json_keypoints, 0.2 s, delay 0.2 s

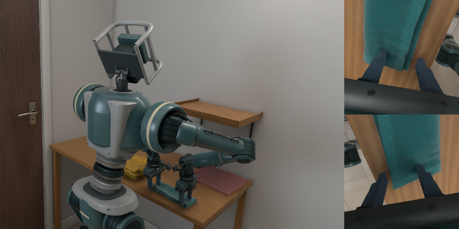R 332 -135 33, 12 2 -99, 99 4 12, 52. L 326 67 29, 14 1 -99, -99 -4 -14, 52. Base. Camera -679 -835 754, 75 62 -24, 65 -76 8
{"right": {"points": [316.8, -137.4, 152.0, 295.6, -136.6, 28.4, 367.5, -134.0, 37.4]}, "left": {"points": [308.9, 65.1, 148.1, 289.8, 65.2, 24.3, 361.4, 67.9, 34.4]}, "base": [0.0, 0.0, 0.000]}

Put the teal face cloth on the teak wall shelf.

{"right": {"points": [316.5, -137.5, 148.3, 295.3, -136.6, 24.7, 367.2, -134.0, 33.7]}, "left": {"points": [308.6, 65.1, 144.7, 289.4, 65.2, 20.8, 361.0, 67.9, 30.9]}, "base": [-0.1, 0.0, 0.000]}
